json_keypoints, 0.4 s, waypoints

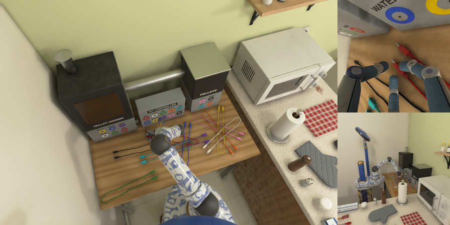R 589 138 30, 38 67 -64, -32 -55 -77, 23, tips 0 -19 146, 17 10 147, -17 10 147. Base. Camera 9 180 1335, 47 -15 -87, -32 -95 -1
{"arm": {"points": [543.1, 58.3, 106.5, 595.8, 150.3, 46.3, 581.8, 126.6, 13.2], "thumb": [0.0, -19.4, 146.4], "index": [17.1, 9.7, 146.6], "middle": [-17.1, 9.7, 146.6]}, "base": [0.0, 0.0, 0.000]}

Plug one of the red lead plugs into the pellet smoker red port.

{"arm": {"points": [544.8, 61.2, 90.3, 597.8, 153.3, 30.4, 583.7, 129.2, -3.1], "index": [17.3, 9.9, 146.7], "middle": [-17.3, 10.0, 146.7]}, "base": [0.0, 0.1, 0.000]}
